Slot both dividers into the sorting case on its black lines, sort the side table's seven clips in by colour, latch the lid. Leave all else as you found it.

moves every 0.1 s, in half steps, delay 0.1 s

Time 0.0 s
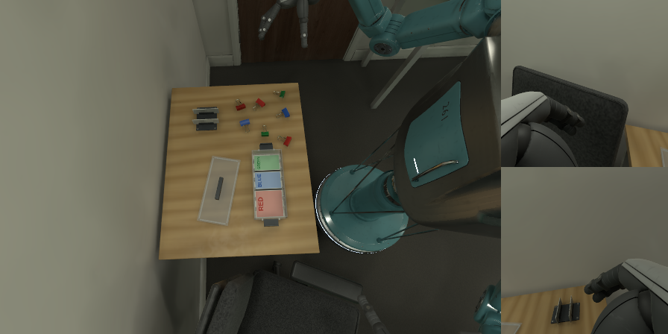C570 R518625387479562425404502529096t515488623i521606624m504606625e604646411 L540631222453564561584510554096t515512623i521394624m504394625e636651221

hold
B504497506
B513491521
B523484538
B531479550
B534477553
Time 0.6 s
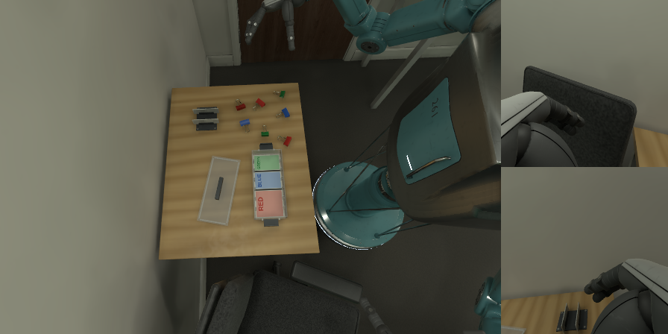C570 R503625381487562423402502519096t515488623i521606624m504606625e586646415 L542631219447564556578510562096t515512623i521394624m504394625e637651228

B530479547
B521485534
B509494516
hold
hold
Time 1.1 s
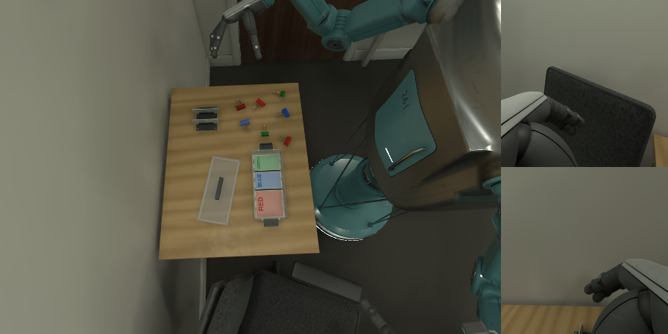C570 R488625374495562422400502508096t515488623i521606624m504606625e567646416 L543631217442564550571510570096t515512623i521394624m504394625e637651236

hold
hold
hold
hold
R491510492507490507500t500505501i500495501m500495500 L493516517502512498500
R484518487516480515500t500510501i500490501m500489500 L484534536504524499500
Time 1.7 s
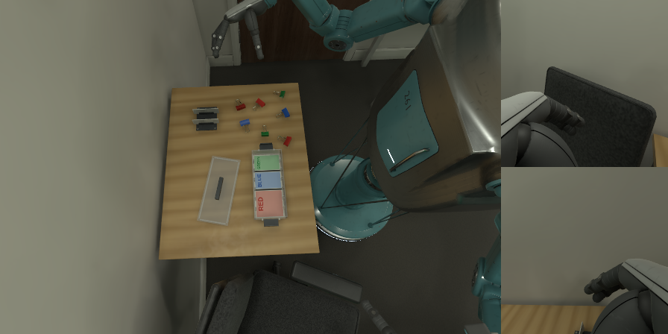C570 R488625374495563422400501507096t515488623i521605624m504606625e567645416 L543631218442564550571510569096t515512623i521394624m504394625e637651236

R480522485519476519500t500511501i500488501m500488500 L478546545506532499500
R480522485519474519500t500513500i500488500m500488500 L478548549507536497500
R481522483519474519500t500512500i500489500m500488500 L475548551507536497500
R479522482519474519500t500512500i500489500m500488500 L475550553507536497500
R481522483519474519500t500513500i500489500m500488500 L477550553505536497500
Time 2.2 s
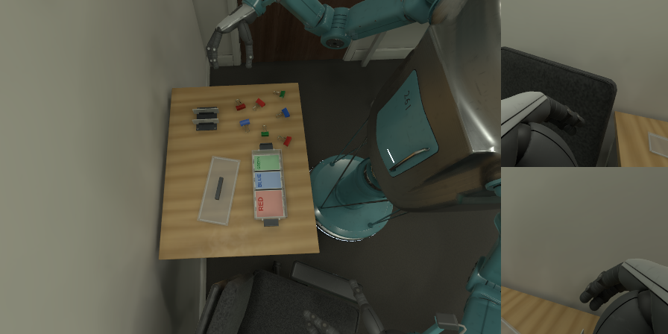C570 R483631370500575434403485483065t515507624i521586626m504587625e563643416 L538643231462562569589504545096t515512623i521394624m504394625e634652235

R481522483519476519500t500512500i500489500m500488500 L477550553505536497500
R481522483519476519500t500510500i500488500m500488500 L475548553506536499500
R481522483519474517500t500509500i500487500m500488500 L475548551506536499500
R483522483519474517500t500509500i500487500m500488500 L478542545505532497500e461510493
R483522483519476519500t500510500i500494500m500495500 L484536536505524497500e466508496
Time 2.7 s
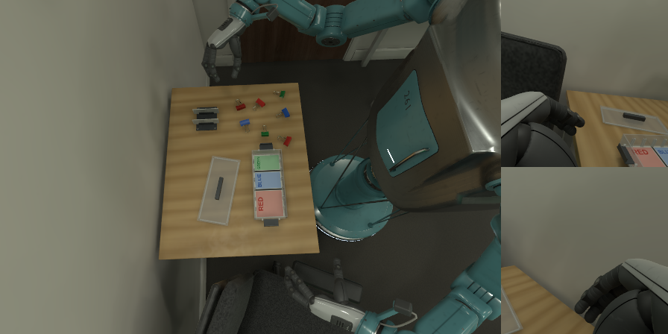C570 R478638366501586449413475457030t515523625i521568626m504568626e558639415 L533656246489559580599501513096t515512623i521394624m504394625e625653232

R483522483517476519500t500504500i500496500m500495500 L490520521502514498500
R483522481517474519500t500504500
R483522481519474519500t500502499i500496499m500498499 L500500500
R483524483519474519500t501508498i500494498m500497499
R483524483519474519500t500501500i500499500m500499500
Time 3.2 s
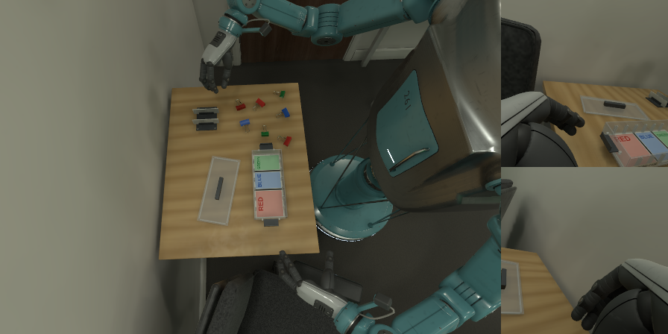C570 R473644362495593464432470433015t515531624i521560625m504562625e553636411 L532660250497557582600500504096t515512623i521394624m504394625e623654231

R483524483519476519500t500504499i500498499m500498499 L500500500
R483522483519476519500t499498501i500503501m500501501
R483522483519474519500
R483522481519474519500m500501501
R481520481519476519500
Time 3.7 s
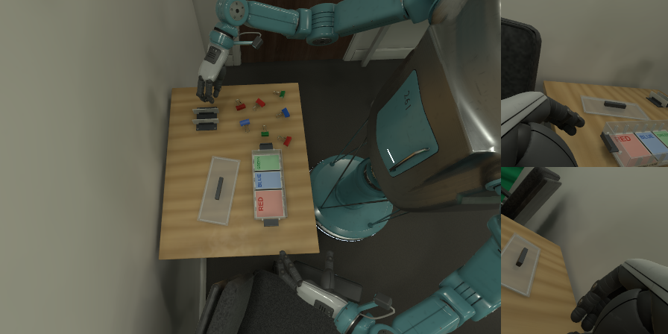C570 R468651358485596478455474415014t515532624i521561625m504561626e548633407 L532660250497558582600500504096t515512623i521394624m504394625e623654231

R483516483519476517500
R485512483519474517500
R487512484519474519500
R486510486519474519500
R486508488519476519500
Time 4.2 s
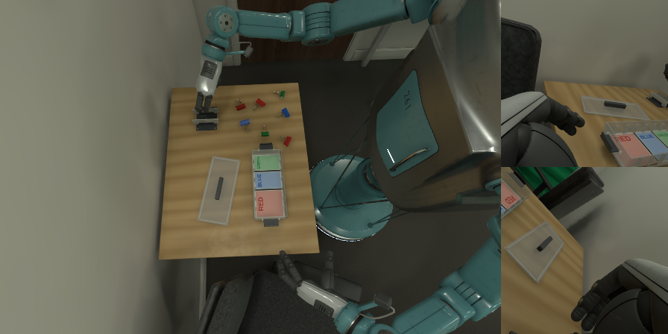C570 R463655354472595491481485403015t515532624i521561626m504561626e543629403 L532660250497558582600500504096t515512623i521394624m504394625e623654232

R488506486519476519500
R488504486517476517500
R490504488516478515500
R493502495511486510500
hold
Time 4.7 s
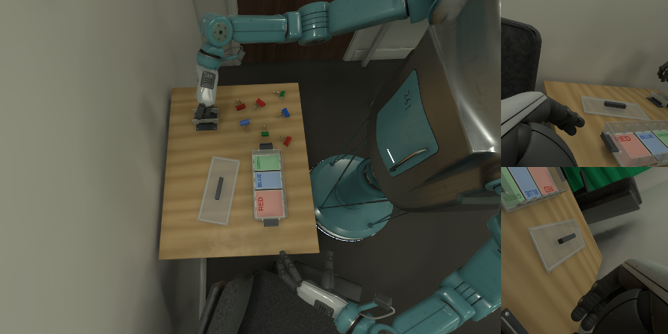C570 R459656351458591498503499400015t515532624i521561626m504561626e540625400 L532660250497558582600500504096t515512623i521394624m504394625e623654231

R500500500
hold
R500504500
R499524504
R500544510
R500556514
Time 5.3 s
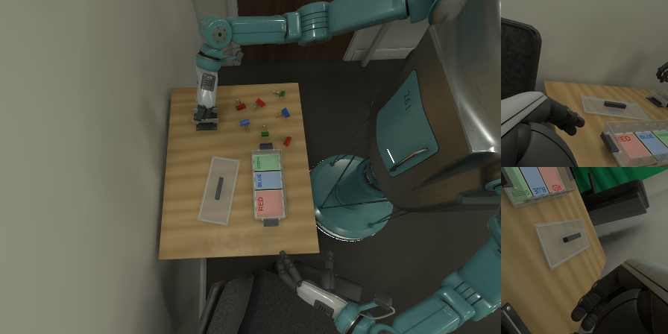C570 R459659352458591498504500400015t515532624i521561626m504561626e541627400 L532660250497558582600500504096t515512623i521394624m504394625e623654231

R499558516
R500554510
R501544506t500504500i500497500m500496500
R500536502t500506500i500494500m500494500
R500532500m500494500
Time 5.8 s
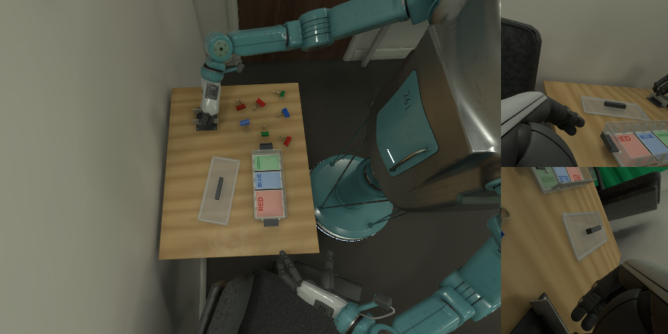C570 R459673354458591498504500400011t515533625i521560626m504559626e543630399 L532660250497558582600500504096t515512623i521394624m504394625e623654231

R500520500500498500500t500505500i500494500m500494500
Rt500505500i500494500m500494500
R500500500500500500500t500505500i500499500
Rt500503499i500496499m500499499
R500498502t501507497i499494497m500498498
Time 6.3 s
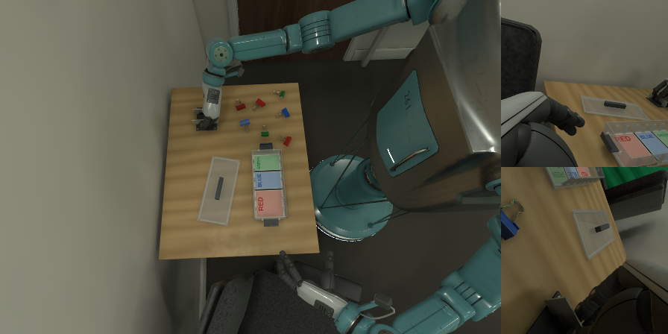C570 R459676354458591498505500400000t515538625i521553626m504553627e543631398 L532660250497558582600500504096t515512623i521394624m504394625e623654231

R498484502t501511496i499494497m500496497
R500466502t501512496
R502446498t501510496i500497498
R510440491t501508497i500499499m500499499
R533454473
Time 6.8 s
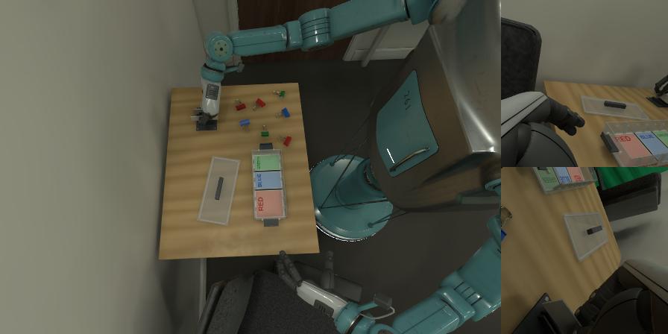C570 R459668354458591498505500400000t515538625i520550625m504552625e542629400 L532660250497558582600500504096t515512623i521394624m504394625e623654232

R557476453t501509497
R571490441t502510497i500499499
R578496436t502509497i500500499
R578500436i500500499
R578500436t502510497i500499499m501497499
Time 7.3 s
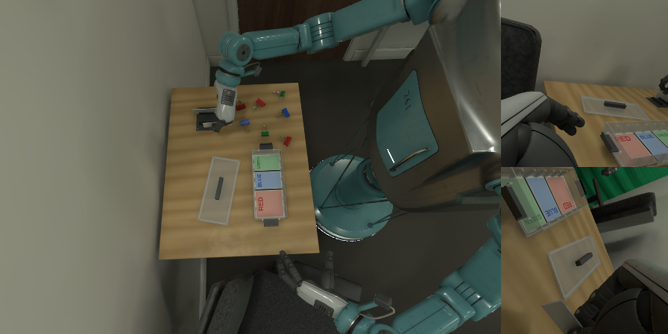C570 R476663340458591499504500400000t515538624i520550625m504553625e550638402 L532660250497557582600500504096t515512623i521394624m504394625e623654231

R578500436t501509497i500499499m501498499
R578500436t501510497i500499499m500497499
R576500436t502511497i500498499
R576500436t502510497i500499499
R571504441t502509497m500498499
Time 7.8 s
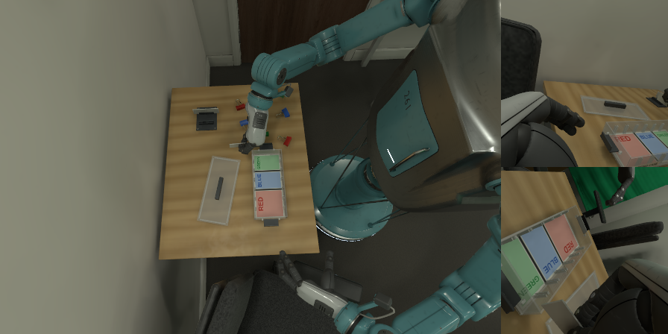C570 R496663323458591498504500400000t515538624i521550625m504552625e556645397 L532660250497558582600500504096t515512623i521394624m504394625e623654231

R566508446
R552514458t501509497e506506489
R535516471i500500499e500502498
R516512487
hold
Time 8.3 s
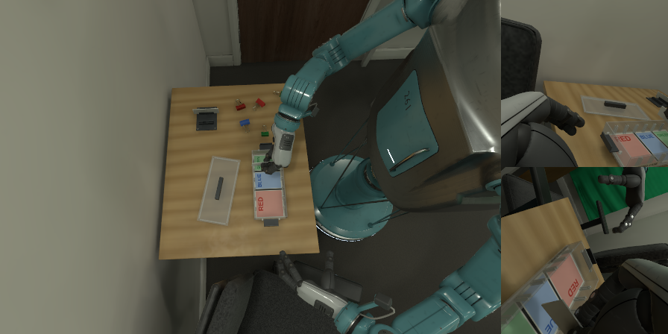C570 R510666312458591499504500400000t514538624i521550625m504552625e559648394 L532660250497558582600500504096t515512623i521394624m504394625e623654231

hold
hold
R500502502496504499500
R500504502492508501500
R500504502489508502500
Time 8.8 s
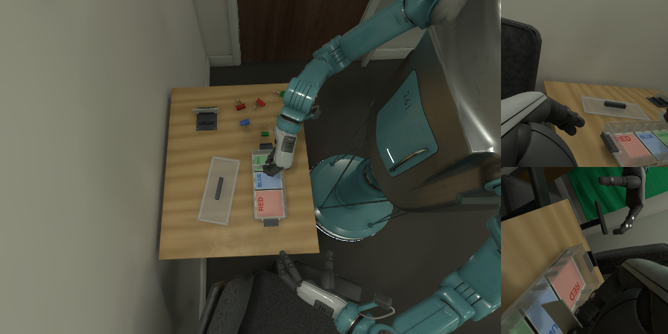C570 R510666312458591497502497400000t514538624i521550625m504552625e560649394 L532660250497558582600500504096t515512623i521394624m504394625e623654231

R500502502489506502500
R500506502493504503500
R500510502
R502510500
R504506499501500496500
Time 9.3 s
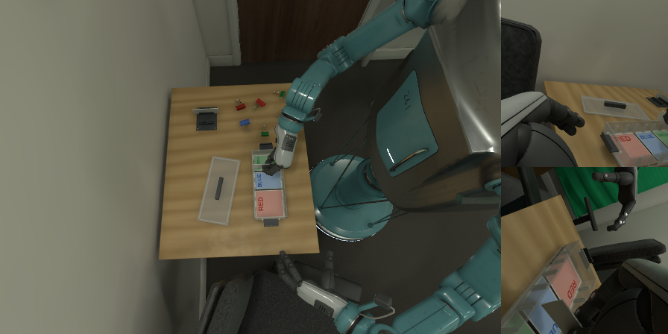C570 R510668312456590494499492400000t514538624i521550625m504552625e564651396 L532660250497558582600500504096t515512623i521394624m504394625e623654231

R502506500501500492500
R498508500500500488500
R496512499500500490500
R496512499501500494500
R498512500
